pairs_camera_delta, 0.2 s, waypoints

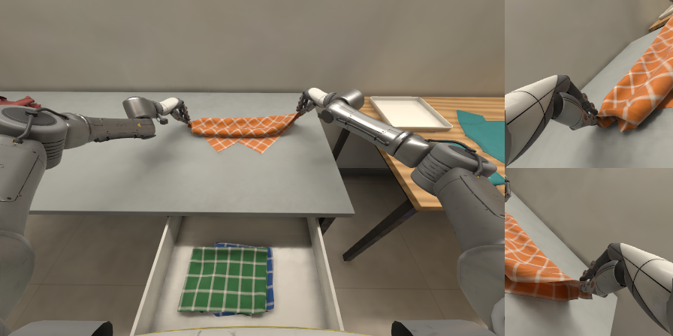R 217 -263 847, -25 24 94, -44 -89 11, 0, tips 17 41 136, 27 55 136, 6 54 137, -11 51 131. L -311 -231 883, 18 33 93, -42 88 -23, 0, tips 17 -41 136, 25 -54 136, 6 -55 136, -11 -51 131. Base. Head 0 49. Camera 1363, 0 -66 -75

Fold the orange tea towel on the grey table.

R: position x=+0 y=+0 z=+0 thumb thumb_x=+3 thumb_y=+23 thumb_z=-9 index index_x=-4 index_y=-12 index_z=-5 middle middle_x=+0 middle_y=-7 middle_z=-4 ring ring_x=+0 ring_y=+0 ring_z=+0 | L: position x=-1 y=+1 z=-1 thumb thumb_x=+3 thumb_y=-22 thumb_z=-8 index index_x=-3 index_y=+13 index_z=-5 middle middle_x=+0 middle_y=+7 middle_z=-4 | base forward=+0 left=+0 turn_left=+0.0 | head pan=+0.1 tilt=+0.0
